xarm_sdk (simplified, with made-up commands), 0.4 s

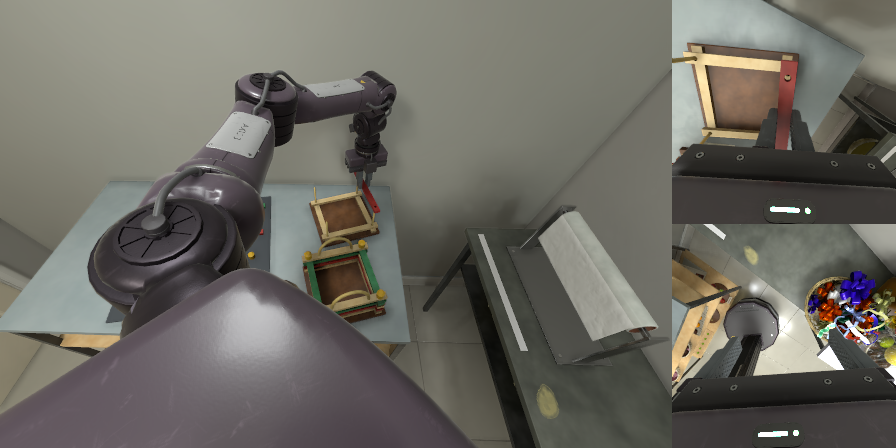R 380 -342 415, 0 0 -100, 0 -100 0, 110. L 558 471 121, 1 -1 -100, 92 -39 1, 16. Base. Head 50 52. Camera 103 59 695, 39 47 -79, 77 -64 0
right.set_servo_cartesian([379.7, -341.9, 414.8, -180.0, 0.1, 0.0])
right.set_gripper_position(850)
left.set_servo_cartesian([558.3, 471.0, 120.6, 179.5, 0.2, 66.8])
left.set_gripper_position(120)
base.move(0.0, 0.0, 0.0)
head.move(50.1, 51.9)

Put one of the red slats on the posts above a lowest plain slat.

right.set_servo_cartesian([380.6, -342.6, 414.4, -180.0, 0.2, 0.0])
left.set_servo_cartesian([558.5, 470.1, 107.7, 180.1, 0.2, 66.8])
left.set_gripper_position(0)
base.move(0.2, 0.0, 0.0)
head.move(50.0, 51.9)
